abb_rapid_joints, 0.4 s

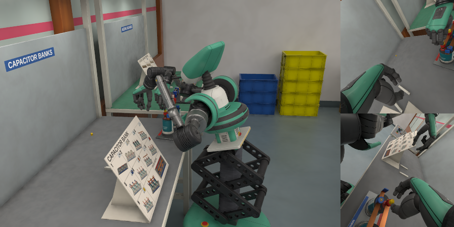R joints 95 21 -51 119 93 -88 3, 363 68 186, 1 1 -100, -2 100 1, 20, tips 15 29 124, 24 65 125, 7 64 125, -10 41 65, -22 40 58. L joints 122 106 -49 128 117 -97 14, 330 347 280, 0 0 -100, -95 30 0, 21, tips 15 -29 124, 24 -65 125, 6 -64 125, -10 -40 66, -21 -39 60. Torso joints 115. Base. Camera -407 1566 784, 41 -84 -36, -90 -43 -3
T_ROB_R: MoveAbsJ [94.5,21.1,-51.0,119.2,92.5,-88.2,3.3], vmax, fine, tool0;
T_ROB_R: g_MoveTo 20.4;
T_ROB_R: Set_thumb [15.1,29.1,124.3];
T_ROB_R: Set_index [23.6,64.9,124.9];
T_ROB_R: Set_middle [6.7,64.2,124.8];
T_ROB_R: Set_ring [-10.3,41.2,64.7];
T_ROB_R: Set_little [-22.1,40.4,58.0];
T_ROB_L: MoveAbsJ [121.8,105.8,-48.9,128.1,116.7,-97.1,13.6], vmax, fine, tool0;
T_ROB_L: g_MoveTo 21.1;
T_ROB_L: Set_thumb [15.2,-28.5,124.3];
T_ROB_L: Set_index [23.7,-64.8,125.3];
T_ROB_L: Set_middle [5.9,-64.4,124.9];
T_ROB_L: Set_ring [-9.8,-40.3,65.8];
T_ROB_L: Set_little [-21.5,-39.4,59.6];
Set_torso [114.7];
Set_base [0.0,0.0,0.0];

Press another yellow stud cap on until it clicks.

T_ROB_R: MoveAbsJ [95.8,17.9,-52.5,116.7,91.2,-87.7,4.0], vmax, fine, tool0;
T_ROB_R: g_MoveTo 20.3;
T_ROB_R: Set_thumb [15.3,29.6,124.3];
T_ROB_R: Set_index [23.6,64.7,124.9];
T_ROB_R: Set_middle [6.7,64.3,124.8];
T_ROB_R: Set_ring [-10.2,40.4,65.4];
T_ROB_R: Set_little [-21.5,39.2,59.6];
T_ROB_L: g_MoveTo 20.9;
T_ROB_L: Set_thumb [15.5,-28.3,124.0];
T_ROB_L: Set_index [23.7,-65.6,125.4];
T_ROB_L: Set_middle [5.8,-63.8,124.8];
T_ROB_L: Set_ring [-9.8,-40.4,65.8];
T_ROB_L: Set_little [-21.3,-39.4,59.6];
